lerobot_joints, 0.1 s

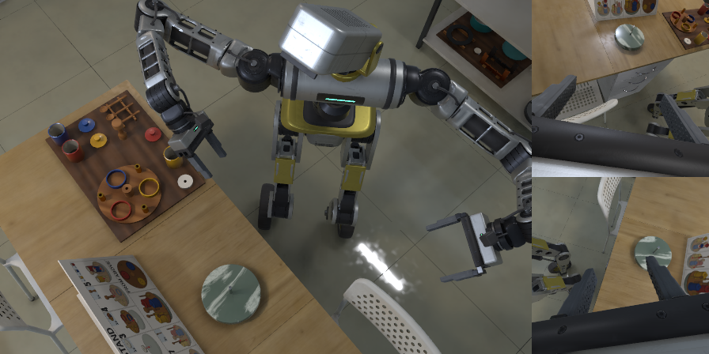R joints 72 115 -54 133 -46 65 -58, 297 -295 378, 37 56 -74, 92 -32 23, 66. L joints 59 60 -30 93 -66 89 -42, 467 248 380, 16 -75 -65, -97 -24 4, 110. Torso joints 430. Base. Camera 864 -127 1511, -43 -3 -90, -10 99 2
{"right_j1.pos": 72.2, "right_j2.pos": 114.7, "right_j3.pos": -53.6, "right_j4.pos": 132.6, "right_j5.pos": -45.9, "right_j6.pos": 64.8, "right_j7.pos": -57.5, "right_grip.pos": 60, "left_j1.pos": 59.0, "left_j2.pos": 59.7, "left_j3.pos": -30.3, "left_j4.pos": 93.3, "left_j5.pos": -66.1, "left_j6.pos": 89.2, "left_j7.pos": -42.4, "left_grip.pos": 100, "t1.pos": 429.7, "forward.pos": 0.0, "left.pos": 0.0, "turn_left.pos": 0.0}

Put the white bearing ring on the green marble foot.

{"right_j1.pos": 65.8, "right_j2.pos": 111.1, "right_j3.pos": -49.0, "right_j4.pos": 130.6, "right_j5.pos": -48.8, "right_j6.pos": 67.0, "right_j7.pos": -62.0, "right_grip.pos": 60, "left_j1.pos": 59.0, "left_j2.pos": 59.7, "left_j3.pos": -30.3, "left_j4.pos": 93.3, "left_j5.pos": -66.1, "left_j6.pos": 89.1, "left_j7.pos": -42.4, "left_grip.pos": 100, "t1.pos": 430.4, "forward.pos": 0.0, "left.pos": 0.0, "turn_left.pos": 0.0}
